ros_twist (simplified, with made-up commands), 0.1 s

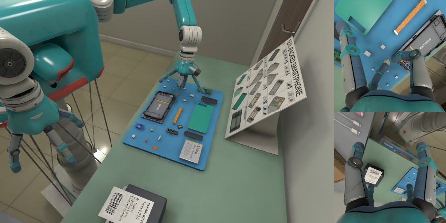R 356 -150 224, 0 0 -100, 0 100 0, 126, tips 0 -73 123, 72 0 123, 0 72 123, -72 0 123. L 376 371 72, 9 -20 -97, 25 -94 22, 14, tips 0 13 111, 92 0 112, 0 -15 113, -96 0 109. Camera 692 -221 592, -38 60 -70, 81 59 6

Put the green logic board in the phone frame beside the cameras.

right_twist: {linear: {x: 0.000, y: 0.000, z: 0.000}, angular: {x: 0.00, y: 0.00, z: 0.00}}
right_gripper: {position: 0.126}
right_thumb: {thumb_x: 0.000, thumb_y: 0.000, thumb_z: 0.000}
right_index: {index_x: 0.000, index_y: 0.000, index_z: 0.000}
right_middle: {middle_x: 0.000, middle_y: 0.000, middle_z: 0.000}
right_ring: {ring_x: 0.000, ring_y: 0.000, ring_z: 0.000}
left_twist: {linear: {x: 0.086, y: 0.190, z: 0.001}, angular: {x: 0.29, y: 0.13, z: 0.05}}
left_gripper: {position: 0.013}
left_thumb: {thumb_x: 0.000, thumb_y: 0.000, thumb_z: 0.000}
left_index: {index_x: 0.000, index_y: 0.000, index_z: 0.000}
left_middle: {middle_x: 0.000, middle_y: 0.005, middle_z: -0.009}
left_ring: {ring_x: 0.000, ring_y: 0.000, ring_z: 0.000}
